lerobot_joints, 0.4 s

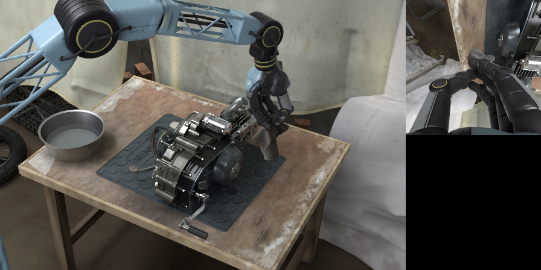R joints 84 51 8 59 -11 60 -113, 192 -904 850, -3 -19 -98, 79 60 -14, 0, tips 0 -9 174, 30 -3 176, 0 14 181, -30 -1 175. Torso joints 320. Camera -1078 -326 1810, 77 -23 -59, -27 -96 2
{"j1.pos": 84.4, "j2.pos": 51.3, "j3.pos": 7.6, "j4.pos": 59.0, "j5.pos": -10.8, "j6.pos": 60.0, "j7.pos": -113.3, "grip.pos": 0, "thumb_x.pos": 0.0, "thumb_y.pos": -9.0, "thumb_z.pos": 174.1, "index_x.pos": 30.3, "index_y.pos": -2.8, "index_z.pos": 175.5, "middle_x.pos": 0.0, "middle_y.pos": 13.6, "middle_z.pos": 181.0, "ring_x.pos": -30.3, "ring_y.pos": -1.4, "ring_z.pos": 175.5, "t1.pos": 320.0}

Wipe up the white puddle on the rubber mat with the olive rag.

{"j1.pos": 84.4, "j2.pos": 51.3, "j3.pos": 7.6, "j4.pos": 59.0, "j5.pos": -10.7, "j6.pos": 60.0, "j7.pos": -113.3, "grip.pos": 0, "thumb_x.pos": 0.0, "thumb_y.pos": -2.6, "thumb_z.pos": 171.1, "index_x.pos": 30.3, "index_y.pos": -3.2, "index_z.pos": 175.1, "middle_x.pos": 0.0, "middle_y.pos": -1.2, "middle_z.pos": 175.1, "ring_x.pos": -30.3, "ring_y.pos": -1.8, "ring_z.pos": 175.1, "t1.pos": 320.0}
